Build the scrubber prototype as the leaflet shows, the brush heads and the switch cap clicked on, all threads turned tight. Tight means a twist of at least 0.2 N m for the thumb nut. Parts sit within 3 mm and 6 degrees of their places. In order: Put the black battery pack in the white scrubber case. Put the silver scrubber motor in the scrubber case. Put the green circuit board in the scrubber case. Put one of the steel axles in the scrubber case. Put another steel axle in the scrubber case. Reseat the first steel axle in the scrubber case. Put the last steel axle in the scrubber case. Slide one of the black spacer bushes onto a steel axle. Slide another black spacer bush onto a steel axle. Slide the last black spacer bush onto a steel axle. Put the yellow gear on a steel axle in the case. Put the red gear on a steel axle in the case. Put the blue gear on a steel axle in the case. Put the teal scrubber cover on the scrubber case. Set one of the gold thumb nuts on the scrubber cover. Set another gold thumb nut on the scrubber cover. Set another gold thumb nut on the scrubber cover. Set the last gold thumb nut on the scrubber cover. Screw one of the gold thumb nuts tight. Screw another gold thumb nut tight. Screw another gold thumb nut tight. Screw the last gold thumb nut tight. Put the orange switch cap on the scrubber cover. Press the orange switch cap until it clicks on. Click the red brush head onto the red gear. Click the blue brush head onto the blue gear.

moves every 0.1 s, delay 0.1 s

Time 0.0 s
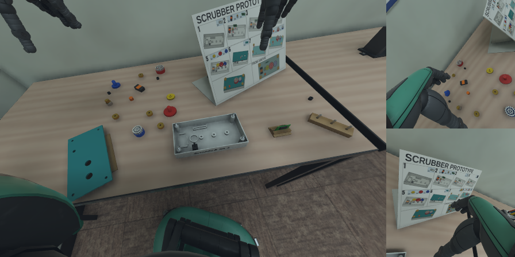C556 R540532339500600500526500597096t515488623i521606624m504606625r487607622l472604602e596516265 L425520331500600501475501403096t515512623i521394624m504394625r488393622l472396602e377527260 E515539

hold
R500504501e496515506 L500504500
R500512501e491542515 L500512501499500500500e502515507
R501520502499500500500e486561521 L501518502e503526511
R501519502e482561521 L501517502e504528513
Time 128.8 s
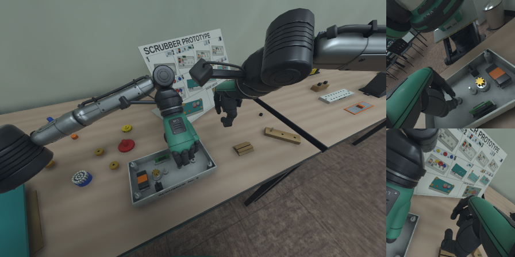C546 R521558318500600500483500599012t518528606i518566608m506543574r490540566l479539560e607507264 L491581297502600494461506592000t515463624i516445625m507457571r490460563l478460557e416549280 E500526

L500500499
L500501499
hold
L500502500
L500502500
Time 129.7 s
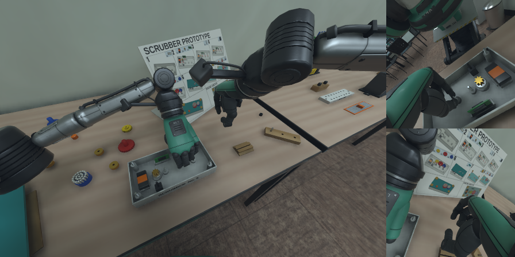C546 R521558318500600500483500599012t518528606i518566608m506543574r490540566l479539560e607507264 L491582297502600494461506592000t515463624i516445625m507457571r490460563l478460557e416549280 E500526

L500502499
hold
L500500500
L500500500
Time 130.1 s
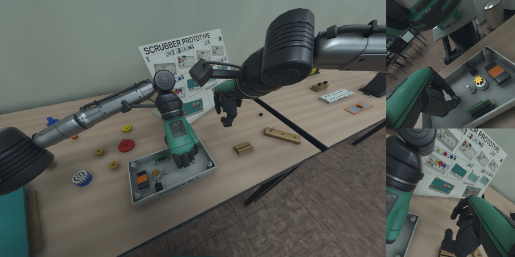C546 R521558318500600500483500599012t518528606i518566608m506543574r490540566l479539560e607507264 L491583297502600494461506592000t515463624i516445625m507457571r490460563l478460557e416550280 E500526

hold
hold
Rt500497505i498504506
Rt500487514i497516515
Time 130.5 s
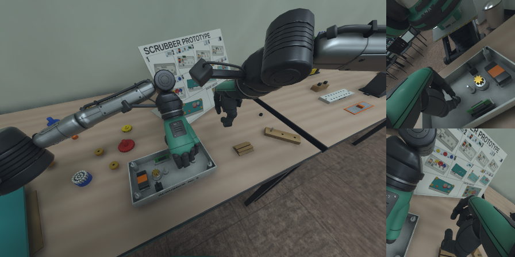C546 R521558318500600500483500599012t518528606i518566608m506543574r490540566l479539560e607507264 L491583297502600494461506592000t515463624i516445625m507457571r490460563l478460557e416550280 E500526

Rt500474517i497530515
Rt499467511i499532507
Rt499474503
Rt498486499i501509499
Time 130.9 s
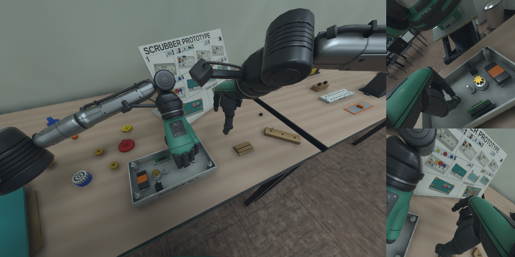C546 R521558318500600500483500599061t517496625i514601624m506543574r490540566l479539560e607507264 L491583297502600494461506592000t515463624i516445625m507457571r490460563l478460557e416550280 E500526

hold
hold
hold
R509502502501491500500t499502501i500497501 Lt501498500i500502500
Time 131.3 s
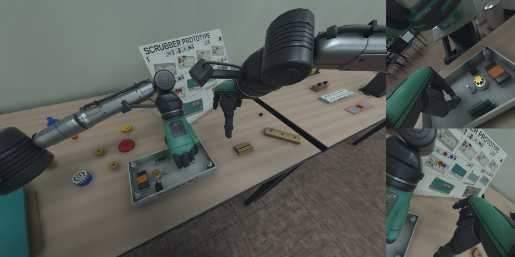C546 R521558318500600500483500599072t516488623i515606624m506543574r490540566l479539560e607507264 L491583297502600494461506592000t515463624i516445625m507457571r490460563l478460557e416550280 E500526

R520505505502481501500t499507501i500492502 Lt500499500i500501500
R531508507501473501500t500513501i500489501 L501499500t500501500i500500499
R536509508501468501500t500513501i500488501 L501497500t500502500i500499500
R538509510501466501500i500488500 L500486500t500502500i500498500
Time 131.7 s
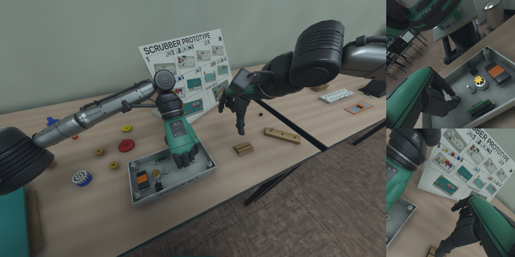C546 R530561320499600501455499589058t515497624i515595625m506543574r490540566l479539560e615513257 L491583297502600494461506592000t515464624i516445625m507457571r490460563l478460557e416550280 E500526

R538510510501465501500i500488500 L498473501500498500500t500503500i499497500
R538510510501464501500t500503498i500489500 L491463508500490500500t500503500i499495500m500500501r500500501l500500501e490482500
R539509510502464501500t500508499i500489500 L483460515500481500500m500500502r500500502
R538509510501464501500t500510500i500495500e499508504 L477462520500475500500l500500502
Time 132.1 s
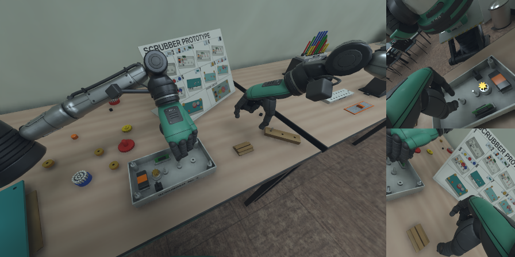C546 R547565325497600501418497557042t515506625i515580626m506543574r490540566l479539560e622522247 L489571300503600495452506588003t515467624i516441625m507457571r490460563l478460557e415546280 E500526

R537509510501464502500t500511500i500495500e495506511 L474468523500472500500i500498500m499500502r500500502
R537510511501464502500t500501500e490504519 L473471524500470500500
R537510511501465502500t500503500i500492499m501500498r500500499l500500498 L474471524500470500500l501501501
R535510509500467501500t500502500i500499500m501500500r500500501l501500500 L475472522500471500500
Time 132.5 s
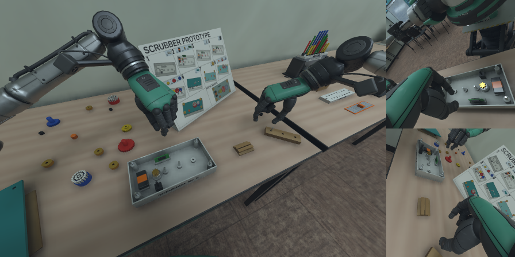C546 R563569329494600500401494509030t515514625i515574626m506543574r490540566l479539560e620525251 L478558309505600496421506561005t515468624i516439625m506457574r490460566l478460559e404539275 E500526

R531513508500470500500t500505500m500500501r500500501l500500501 L477475520500474500500
R521515506500479499500t500502500i500501500m500500501l500500501 L481480516500479500500
R511517503500488499500t500503500i500501500 L487485512500485500500
R505514501500495499500 L493492506500492500500
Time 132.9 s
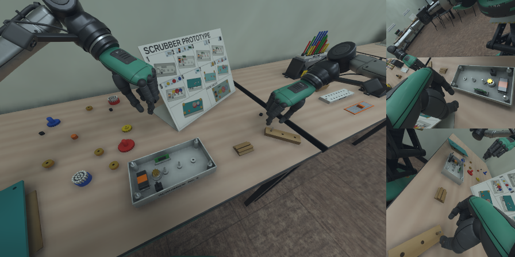C546 R574574332493600498404493473025t515518625i516573625m506543574r490540566l479539560e614527261 L470548317506600498405507530005t515468624i516439625m506457574r490460566l479461560e397535270 E500526

R502509500
hold
R500501500
hold
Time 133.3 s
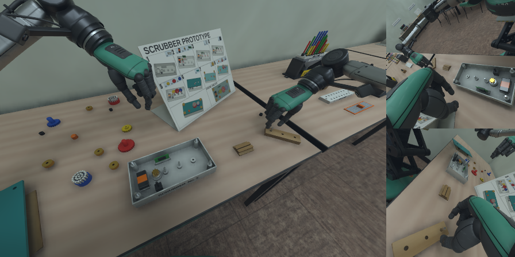C546 R575578332494600498405494471024t515520625i516574626m507543574r490540566l479539560e613529262 L469547318506600498404507526005t515468624i516439625m506457574r490460566l479461560e396534270 E500526

hold
R500504499t500503500i500497500
R501509500t500505500i500495500
R501510500t500505500i500495500
R501508500t499505500i499495500e499499502
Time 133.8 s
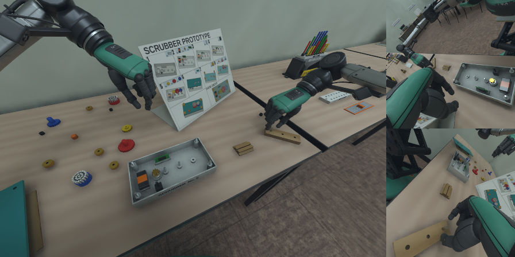C546 R575580332494600498405494471019t515523625i516570626m507543574r490540566l479539560e612529262 L469547318506600498404507526005t515468624i516439625m506457574r490460566l479461560e396534270 E500526

R500505500t499505500i499495500
R500502500t500505500i500494500
Rt500505500i500494500
Rt500505500i501494500
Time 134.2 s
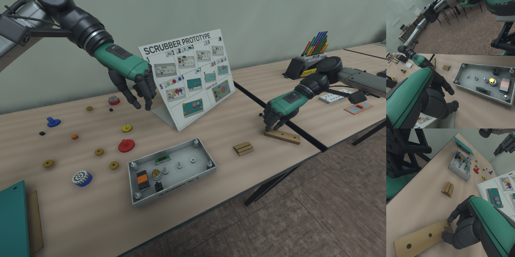C546 R575583333494600498405494471010t515529625i515564626m507543574r490540566l479539560e612530263 L469547318506600498404507526005t515468624i516439625m506457574r490460566l479461560e396534270 E500526

Rt500505500i501494500
Rt500505500i501494500
Rt500506500i501494500
Rt500506500i501494500
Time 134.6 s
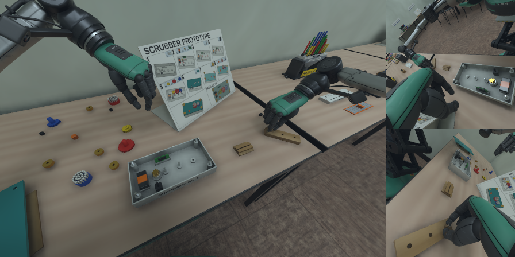C546 R575583332494600498405494471000t515535625i516556626m507543574r490540566l479539560e612530263 L469547318506600498404507526005t515468624i516439625m506457574r490460566l479461560e396534270 E500526

Rt500506499i500495499
Rt500504498m500500499r500500499l500500499
R500497499m500500498r500500498l500500498
R499484499m500500497r500500497
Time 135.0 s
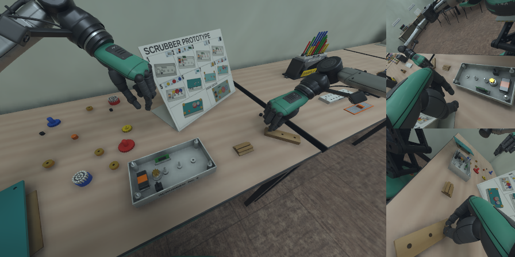C546 R575583332494600498405494471000t515537625i516555626m507543574r490540566l479539559e612530263 L469547318506600498404507526005t515468624i516439625m506457574r490460566l479461560e396534270 E500526

R494469498500499500500t501503499l501500498
R477465491500498500500
R459471483500496500500
R447483478500496500500e501492499
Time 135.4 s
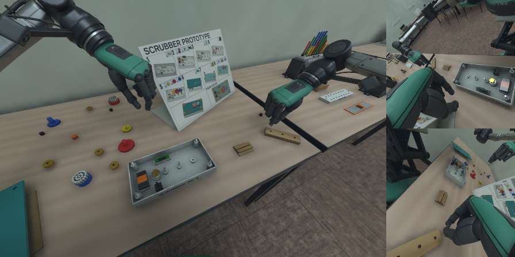C546 R569571330494600498405494469000t515537624i516554626m507543571r490540563l479539557e613527262 L469547318506600498404507526005t515468624i516439625m506457574r490460566l479461560e396534270 E500526

R441493477500495500500e498493502 Le499497499
R439499476500495500500e494497507
R439500475500495501500e491498510
R440501475500495501500e488498513
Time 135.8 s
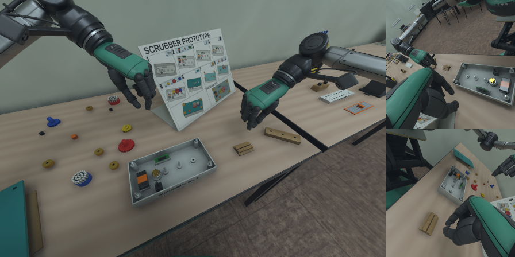C546 R544568320495600498408495462000t515537624i516554626m507543571r490540563l479539557e612524263 L469547318506600498404507526005t515468624i516439625m506457574r490460566l479461560e396533269 E500526

R439499476500495501500e484497516
R439499476500495501500e480498519
R440500476500496501500e475497521
R444503477500496500500e474496520
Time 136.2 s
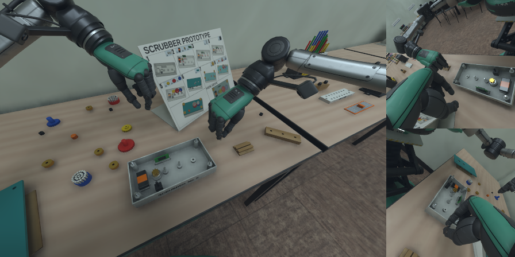C546 R519568310495600497411494455000t515537624i516554626m507543571r490540563l479539557e605523269 L469547318506600498404507526005t515468624i516439625m506457574r490460566l479461560e396533269 E500526

R452505480500496500500
R469511487
R485514494500499501500
R496513498
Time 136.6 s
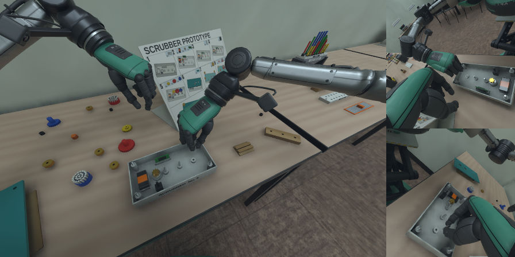C546 R502572303496600497413495452000t515537624i516554626m507543571r490540563l479539557e596522277 L469547318506600498404507526005t515468624i516439625m506457574r490460566l479461560e396533269 E500526

R500508500500500501500
R500504500
hold
hold
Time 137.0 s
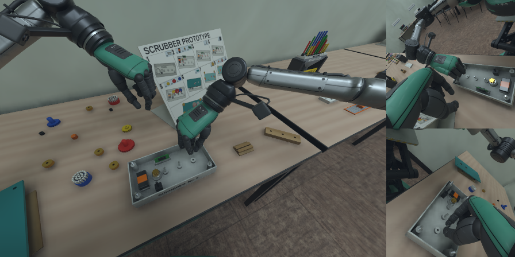C546 R501575303495600497413494451000t515537624i516554626m507543571r490540563l479539557e595525277 L469547318506600498404507526005t515468624i516439625m506457574r490460566l479461560e396533269 E500526

hold
R501507498
R500514496
R500514497e500503500
R500508499
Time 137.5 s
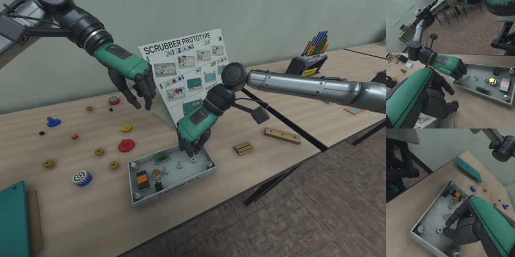C546 R501578302495600497413494451000t515537624i516554626m507543571r490540563l479539557e595526277 L469547318506600498404507526005t515468624i516439625m506457574r490460566l479461560e396533269 E500526

hold
R500501499
R500500500
hold
hold
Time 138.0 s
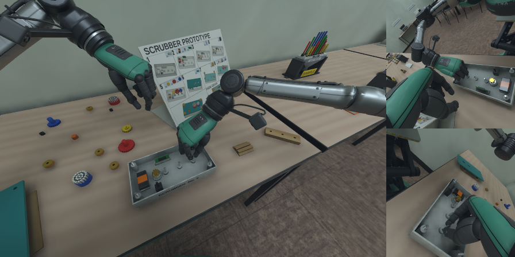C546 R501581302495600497413494451000t515537624i516554626m507543571r490540563l479539557e595526277 L469547318506600498404507526005t515468624i516439625m506457574r490460566l479461560e396533269 E500526

hold
R500501500
hold
R499502500
R499502500
R500502500
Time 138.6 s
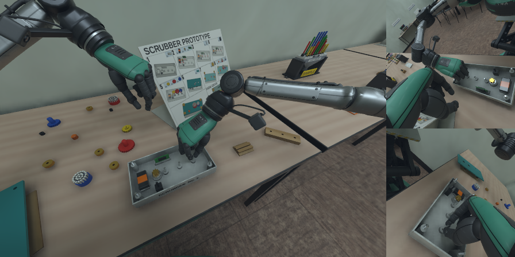C546 R501581302495600497413494451000t515537624i516554626m507543571r490540563l479539557e595527277 L469547318506600498404507526005t515468624i516439625m506457574r490460566l479461560e396533269 E500526

R501502500
R501502500
R500503500
R500503500
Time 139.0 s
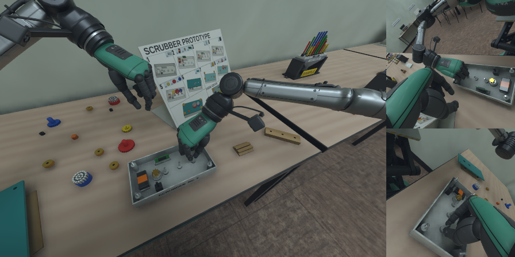C546 R501582302495600497413494451000t515537624i516554626m507543571r490540563l479539557e595527277 L469547318506600498404507526005t515468624i516439625m506457574r490460566l479461560e396533269 E500526

R500502500
hold
hold
hold
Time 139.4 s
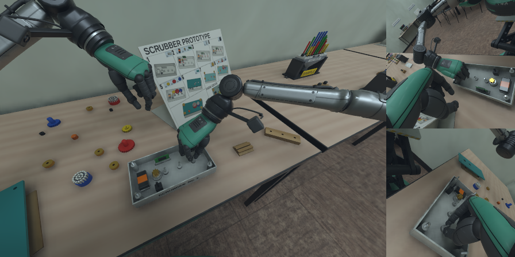C546 R501583302495600497413494451000t515537624i516554626m507543571r490540563l479539557e595528277 L469547318506600498404507526005t515468624i516439625m506457574r490460566l479461560e396533269 E500526

Lt500505501i499493501
Lt500518503i498479503
Lt500533501i499465500
Lt501536497i501466496
Lt501526496i501478496
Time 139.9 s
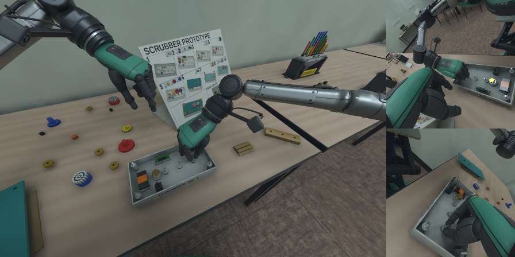C546 R501583302495600497413494451000t515537624i516554626m507543571r490540563l479539557e595528277 L469547318506600498404507526034t514486627i514417628m506457574r490460566l479461560e396533269 E500526

hold
hold
hold
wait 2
Rt500502500m500500499r500501499 L484503502501495501500t500498501i500508502
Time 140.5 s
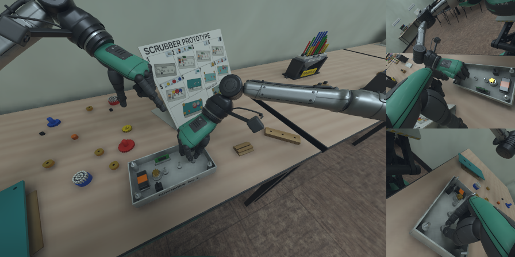C546 R501583302495600497413494451000t515537624i516554626m507543571r490540563l479539557e595528277 L469547318506600498404507526071t515512623i515395624m506457574r490460566l479461560e396533269 E500526

Rt500501500i500499500m500500499r500500499 L466507504501489502500t500492501i500513501
Rt500499500i500501500m500500501r500499500 L449511505500484501500t500488501i500515497
Ri500501500m500500501r500500501 L440513506500482501500t500487501i500512493
Rt500498500i500502500 L435514507500480501500i500511485
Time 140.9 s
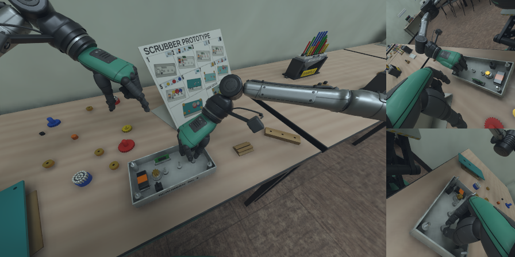C546 R501583302495600497413494451000t515536625i516555626m507543571r491540563l479539557e595528277 L456550320505600499401505513058t515506624i515409624m506457574r490460566l479461560e389534262 E500526

R500497500t500498499i499505500 L435514507500480502500i501511486e478496464
R501486500t500495500i498512500 L435514507500480502500t499499497i501510491e482494467
R503473502i498514499m500500502r500500501l500500502 L435514507500480502500t500495493i501503497
R511465510t500498500i499507498r500500502 L435515507499480502500t500490485i500503499
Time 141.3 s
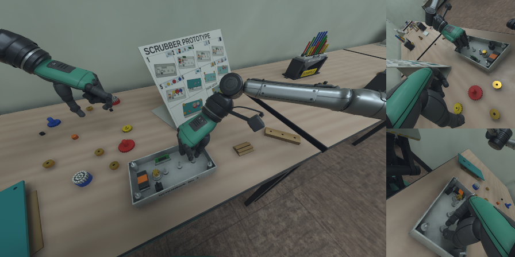C546 R501581303495600497413494451003t515532624i516557627m507543571r491540563l479539557e595527277 L429556323503600501401503484040t515496625i516424608m506457574r490460566l479461560e380534247 E500526

R520462520t500501500i500501499m500500502e503486497 L435514508500480502500t500489484i500502500
R527466527i500498500l500500501e504487496 L436514508500480502500t500491489
R529472529e503492497 L435514508500480502500t499501501i500502500
R524480524e500494499 L435515508499480501500t500501500i500502499m500500499r500500499l500500499
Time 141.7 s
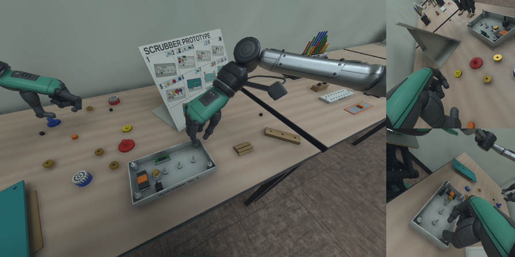C546 R508566310495600497413494452008t515531625i515563625m507543574r491540565l479539559e597522276 L401562327501600500410501456026t516483608i516427608m506457574r490460566l479461560e376533238 E500526

R517486517i500499500 L435515508500480501500t501498498i500500499m500500501r500500501l500500501
R508492509r499500501 L436517507500480501500t501498496i500499500l500500501
L439521507500481501500t501498498
L452531506500485501500t500499499i500501500r500500499l500500499
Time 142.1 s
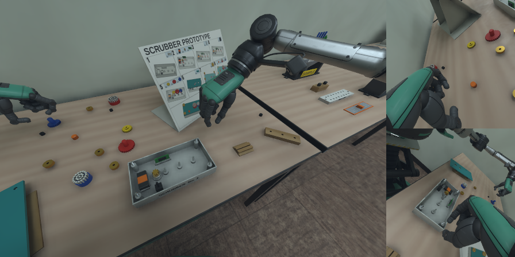C546 R516560317494600497413493452007t515531625i515562625m507543574r490540566l479539559e597520276 L374569330501600500427500431024t516482607i517428607m506457574r490460566l479461560e376533237 E500526

L466539505501489501500t500498500m500500498r500500498l500500498
L482536502501494501500i500500501m501500500r500500499l500500499
L493526501i500501500m500500499
L499515501t500499500m500500499r500500499l500500499
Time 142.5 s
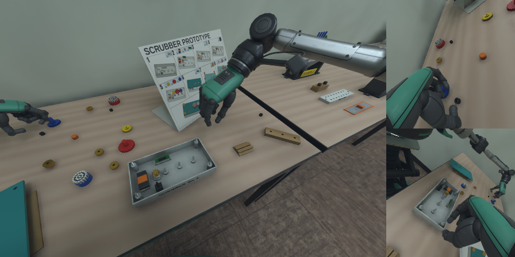C546 R516560317495600497413494451007t515531625i515562625m507543574r490540566l479539559e597520276 L358583332501600500440500420022t516480606i517428607m506457574r490460565l479461559e377537240 E500526

L501508500t500499500i500499500m500500501r500500501l500500501
L501504500m500500501
hold
L500500500
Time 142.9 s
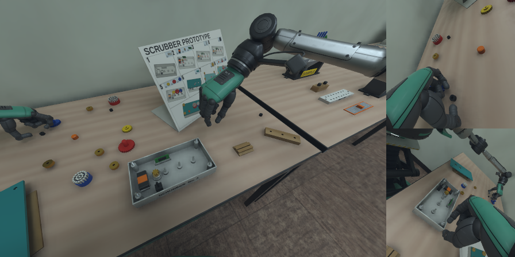C546 R516560317495600497413494451007t515531625i515562625m507543574r490540566l479539559e597520276 L358588332500600500440500420022t516479606i517428608m506457574r490460566l478461559e377538240 E500526

hold
hold
L499504501t501495500i501505500
L498508501
L498510501i501505500
